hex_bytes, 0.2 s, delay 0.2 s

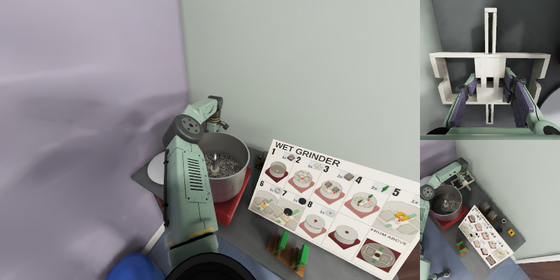R 25 538 670, 0 100 0, -51 0 -86, 49. Base. Camera 579, 0 62 78, 100 0 0

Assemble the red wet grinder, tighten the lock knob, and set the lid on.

7728A56237EE806649AAD800800800
